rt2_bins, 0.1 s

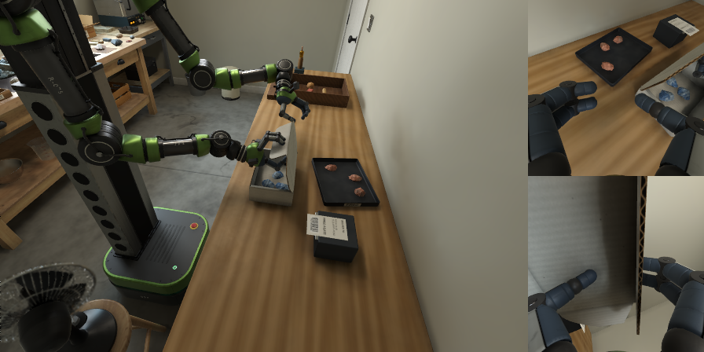R 642 -24 996, 94 1 35, -35 -1 94, 51, tips 0 -33 129, 12 35 131, -12 35 131. L 674 217 981, 63 -53 -57, -64 -77 0, 47, tips 0 33 130, 12 -32 131, -12 -32 131. Base. Camera 651 -719 1476, -9 75 -66, 99 16 5

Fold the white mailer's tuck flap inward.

0 128 128 128 128 128 128 186 128 128 128 128 127 128 128 128 128 128 128 128 128 128 128 159 128 128 128 128 128 128 128 128 128 128 128 128
